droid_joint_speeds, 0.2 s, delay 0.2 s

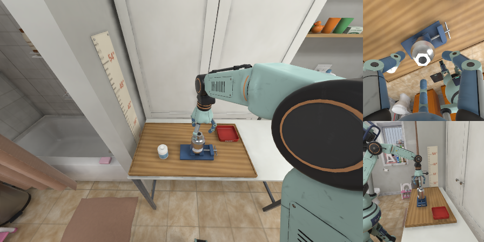R joints -23 20 88 -3 65 164, 471 198 1078, 0 1 -100, -76 -65 -1, 86, tips 0 -51 147, 44 25 147, -44 25 147. Torso joints 278. Base. Camera 53 223 1533, 72 12 -69, 16 -99 0

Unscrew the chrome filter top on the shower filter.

[-0.01, 0.16, 0.19, -0.08, -0.36, 0.06, 0.48, 0.000, 0.017, 0.000, -0.010, -0.005, 0.000, 0.010, -0.005, 0.000, 0.000, 0.000, 0.000, 0.00]
